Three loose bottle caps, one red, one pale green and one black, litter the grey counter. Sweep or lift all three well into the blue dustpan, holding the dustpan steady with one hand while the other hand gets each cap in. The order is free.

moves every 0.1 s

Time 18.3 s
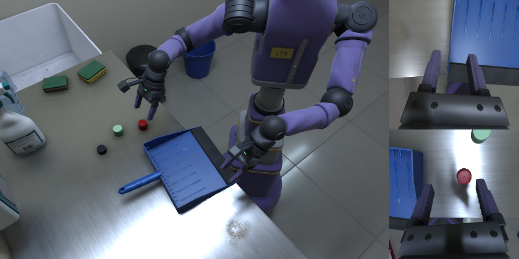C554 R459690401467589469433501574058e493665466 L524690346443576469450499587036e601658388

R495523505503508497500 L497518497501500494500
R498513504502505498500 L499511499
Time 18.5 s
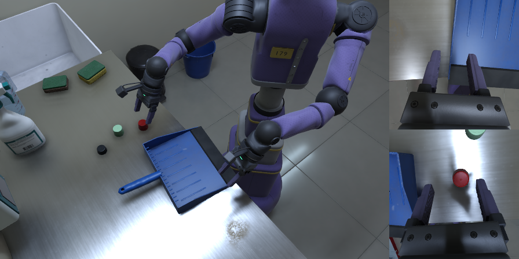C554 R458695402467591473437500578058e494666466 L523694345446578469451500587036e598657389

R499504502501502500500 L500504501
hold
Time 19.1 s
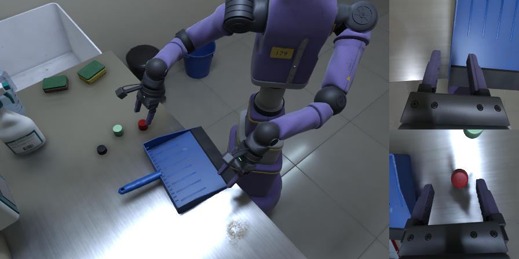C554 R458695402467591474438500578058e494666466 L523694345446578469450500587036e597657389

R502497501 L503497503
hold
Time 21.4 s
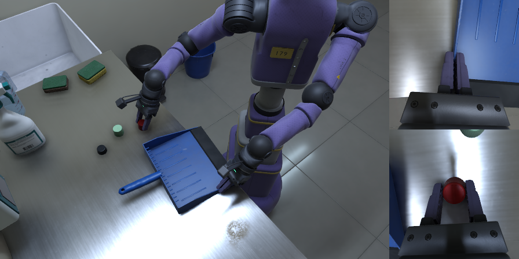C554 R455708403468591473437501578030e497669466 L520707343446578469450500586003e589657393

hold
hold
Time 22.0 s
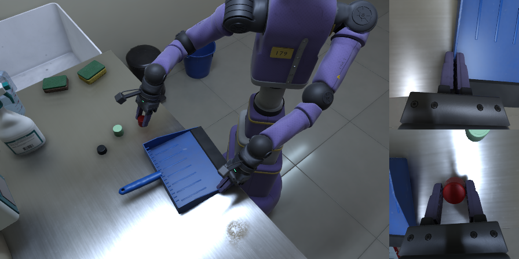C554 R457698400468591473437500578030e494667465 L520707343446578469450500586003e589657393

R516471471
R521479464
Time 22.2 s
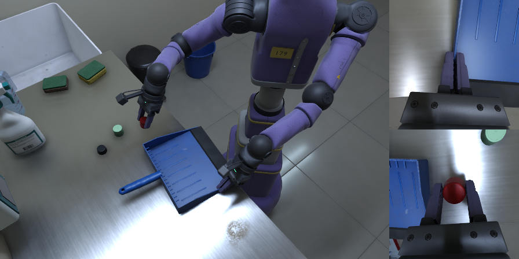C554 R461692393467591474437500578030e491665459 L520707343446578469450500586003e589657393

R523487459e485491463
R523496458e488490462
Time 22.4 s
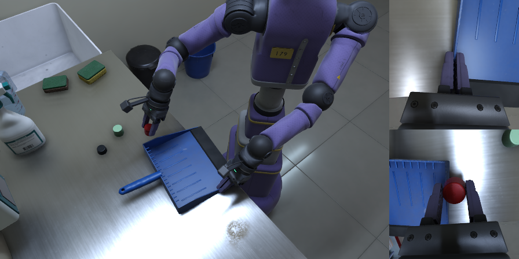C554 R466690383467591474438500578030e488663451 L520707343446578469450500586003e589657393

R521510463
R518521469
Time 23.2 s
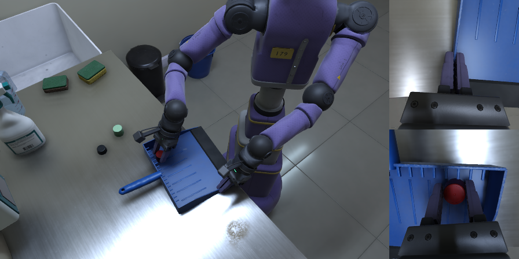C554 R473706371467591473437500578030e490666440 L520707343446578469450500586003e589657393

hold
R501502501500500500500
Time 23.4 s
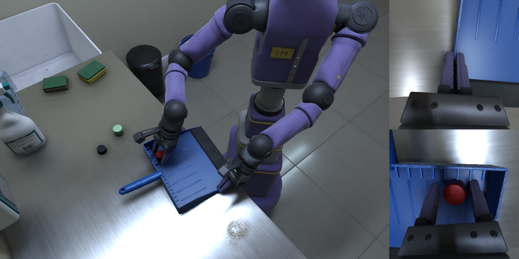C554 R473707371467591474437500578045e490666440 L520707343446578469450500586003e589657393

hold
hold
hold
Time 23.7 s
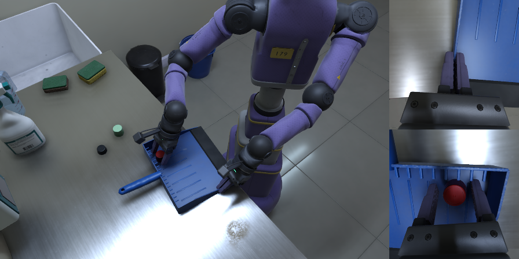C554 R473707371467591474437500578045e490666440 L520707343446578469450500586003e589657393

hold
R500487502
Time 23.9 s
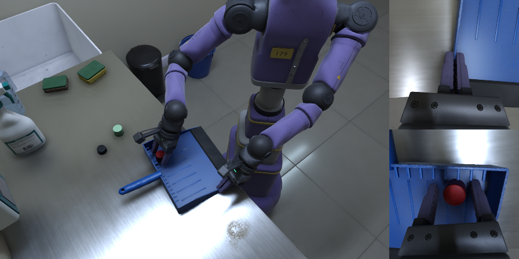C554 R473706371467591474437500578045e490666440 L520707343446578469450500586003e589657393

R498474504
R490467510499501501500
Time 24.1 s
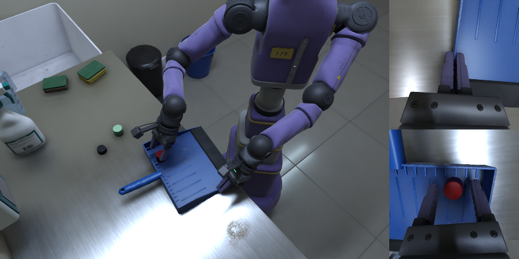C554 R471700372467591473438500578045e489664440 L520707343446578469450500586003e589657393

R480465516
R470475523499501501500
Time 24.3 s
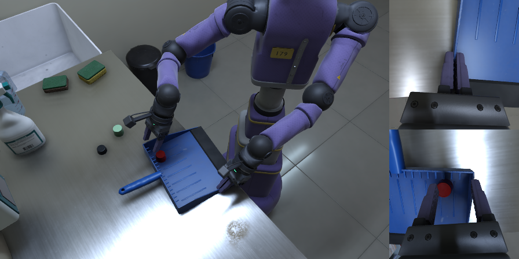C554 R466692375466590473438501579045e485660443 L520707343446578469450500586003e589657393

R462488528499501502513
R459497531e496492522
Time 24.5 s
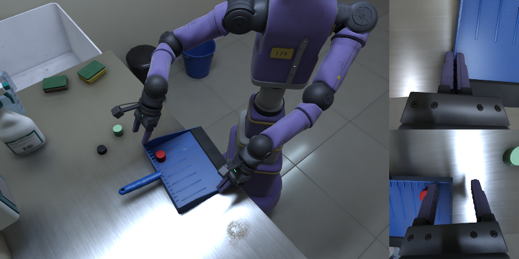C554 R456691381465590472438500579045e483656449 L520707343446578469450500586003e589657393

R460501531499501502500e500498518
R463503529
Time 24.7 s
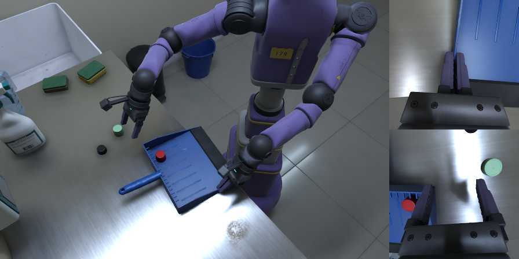C554 R447691388464589472439501579058e483655454 L520707343446578469450500586003e590658393

R468505526
R476508520500501502500
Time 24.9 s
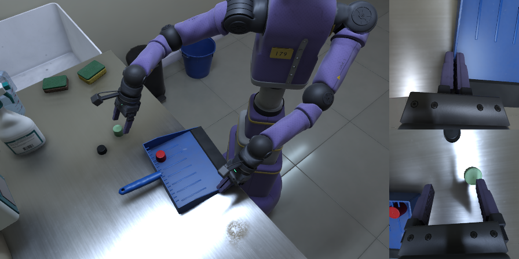C554 R440693392464589472439501579058e483655456 L520707343446578469450500586003e590658393

R484508514
R493505508
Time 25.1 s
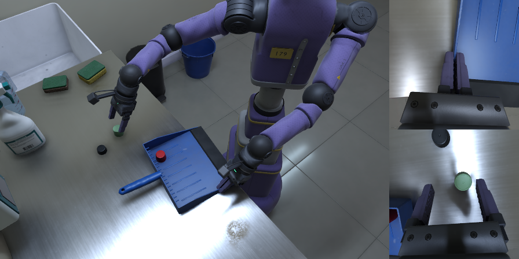C554 R437695395463588472439500580058e483655457 L520707343446578469450500586003e590658393

R499501504
hold
hold
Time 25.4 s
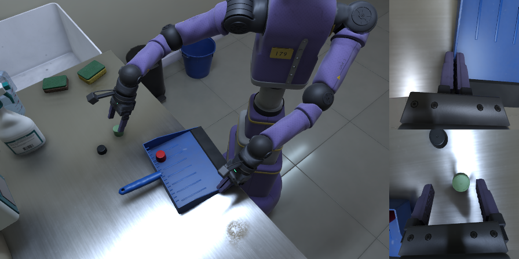C554 R437695395462588472440500580058e483655457 L520707343446578469450500586003e590658393

hold
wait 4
R500507504499500500500
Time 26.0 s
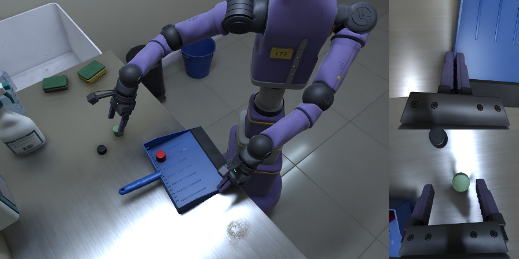C554 R437695395462588472440500580058e483656457 L520707343446578469450500586003e590658393

R497515506
R497519505
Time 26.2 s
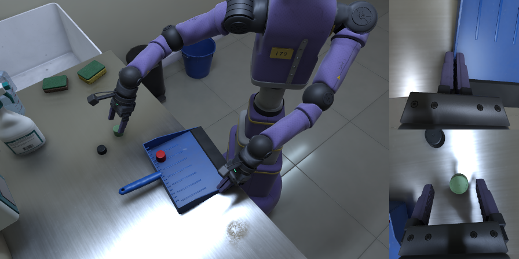C554 R436699396463588471440500580058e484657458 L520707343446578469450500586003e590658393

R499521503
R500517502
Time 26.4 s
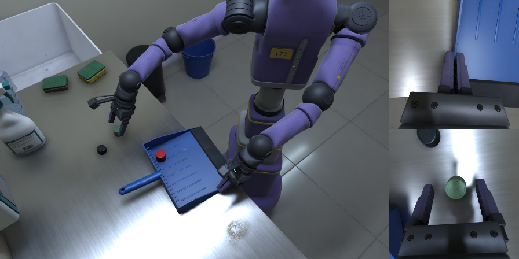C554 R435704396463588471440500580058e485658457 L520707343446578469450500586003e590658393

R502512502500499500460
R502507502500500500460
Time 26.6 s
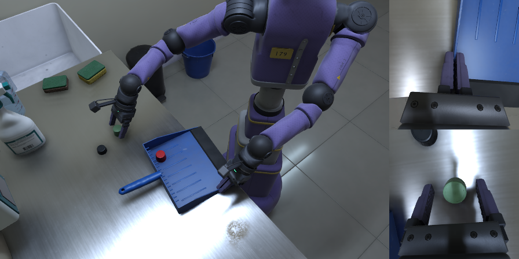C554 R435707396463588471439500579058e485659456 L520707343446578469450500586003e590658393

R502502502500500500460
R502499501499500500460
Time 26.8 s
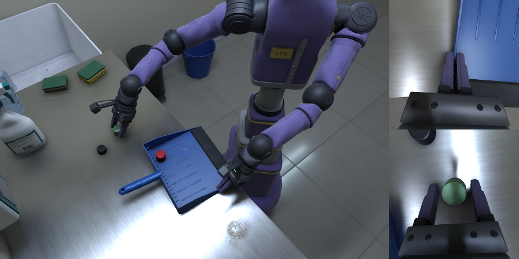C554 R435708397463588471439500579036e485659456 L520707343446578469450500586003e590658393

R502499501499500500464
hold
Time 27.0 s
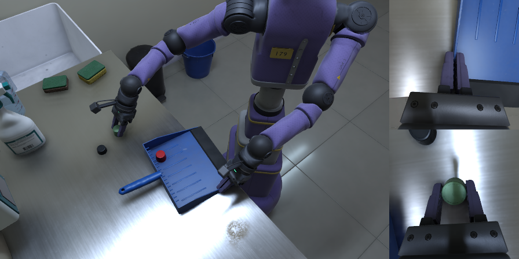C554 R435708396463588471439501579031e486659456 L520707343446578469450500586003e590658393

hold
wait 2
R502489501500499500500
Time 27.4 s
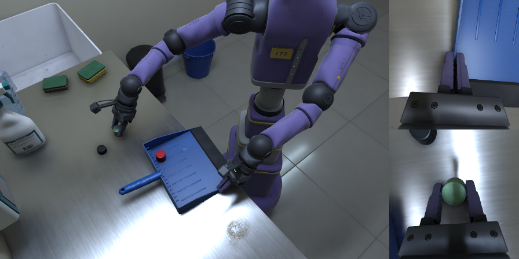C554 R435707396463588471439501579031e486659456 L520707343446578469450500586003e590657393

R504478500500497500500
R510467496500495500500
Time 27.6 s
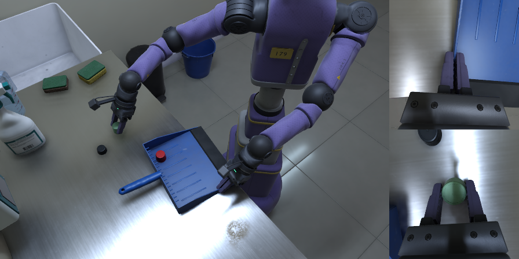C554 R436701396464588470437501578031e485658457 L520707343446578469450500586003e590657393

R517461491500494500500
R528467483500494500500
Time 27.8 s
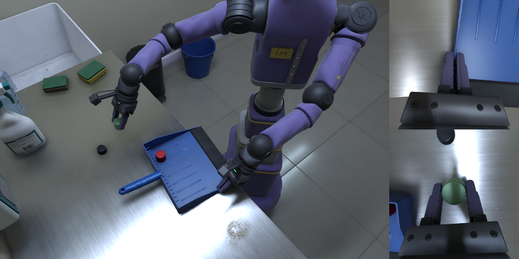C554 R440693393465588468433500574031e483655458 L520707343446578469450500586003e590657393

R537477477500493500500
R542486474500493500500
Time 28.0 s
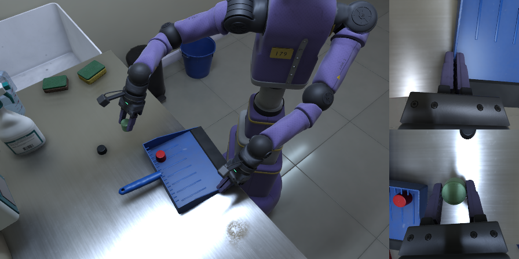C554 R449689388466588467430500571031e483654457 L520707343446578469450500586003e590657393

R545494472500493499500
R546497472500493499500e498502480
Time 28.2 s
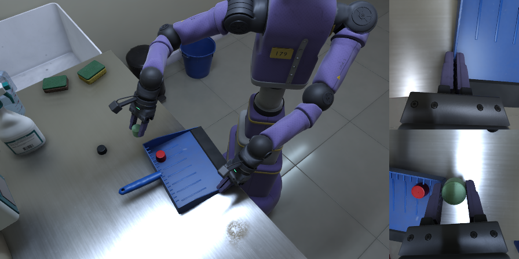C554 R459688381468588465426500567031e482653454 L520707343446578469450500586003e590657393

R545498472499493499500
R545500472499493499500
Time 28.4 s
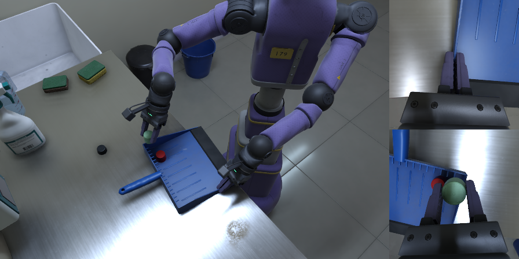C554 R468688375470588464423500563031e482654450 L520707343446578469450500586003e590657393

R545503473499492500500
R541513475499492500500
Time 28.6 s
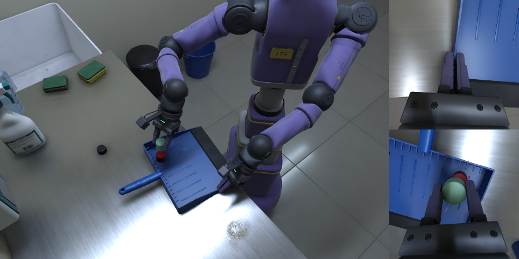C554 R478690369472588462419500559031e483656444 L520707343446578469450500586003e590657393

R535524479500493499500
R523530486500494500500
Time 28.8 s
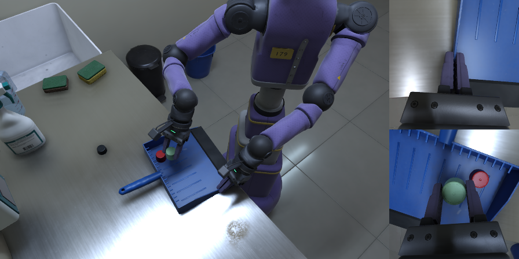C554 R484696365475588461416500555031e486661439 L520707343446578469450500586003e590657393

R513530493499495500500
R507524498499496500500
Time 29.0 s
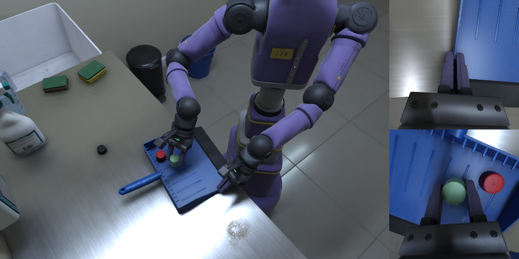C554 R486703364476588459415501552031e488664439 L520707343446578469450500586003e590658393

R503517501500497500500
R502510501
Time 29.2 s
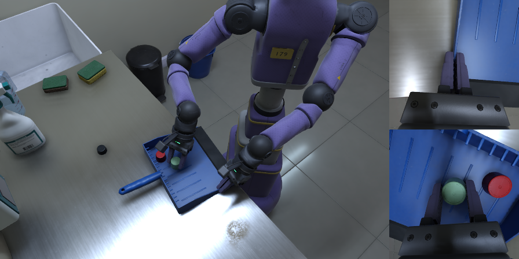C554 R486706364477588459414501550031e489665439 L520707343446578469450500586003e590658393

R502504501500500500514
hold
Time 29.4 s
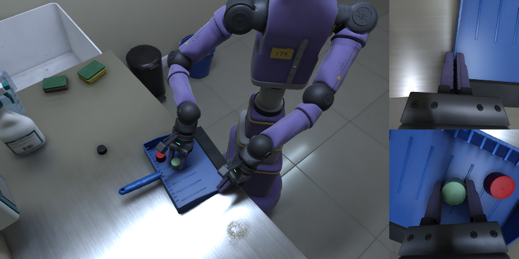C554 R486707364477588459414501550031e490665439 L520707343446578469450500586003e590657393

hold
hold
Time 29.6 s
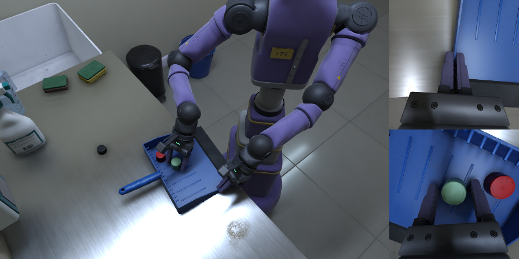C554 R486707364477588459414500550045e490665439 L520707343446578469450500586003e589657393

hold
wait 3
R500488502499501500500
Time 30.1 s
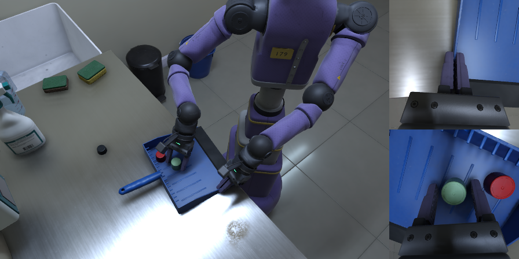C554 R486707364477588459414500551045e490665439 L520707343446578469450500586003e590657393

R497476502499503501500
R489469504499505501500
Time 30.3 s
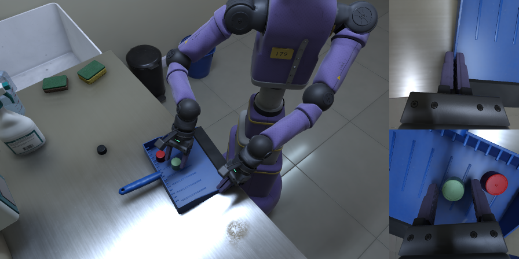C554 R486702364475588459415501552045e488664439 L520707343446578469450500586003e590657393

R480466507500506501500
R468473510500506501500
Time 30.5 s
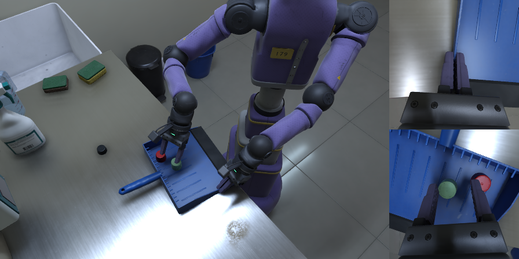C554 R481695365473588460417500556045e486660439 L520707343446578469450500586003e589657393

R459484512499506501500
R455494513499507501500e494490509
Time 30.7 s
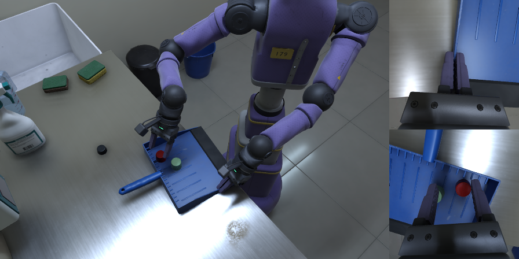C554 R472691367471587461420500560045e483656442 L520707343446578469450500586003e590657393

R454499514499507501513e497494506
R454502514499506501500
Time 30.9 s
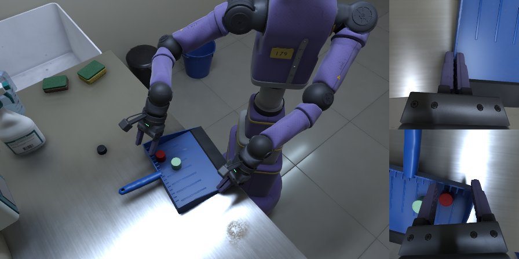C554 R461691369469587462423501564050e482655444 L520707343446578469450500586003e589657393

R455502514499506501500
R455502515499507502500
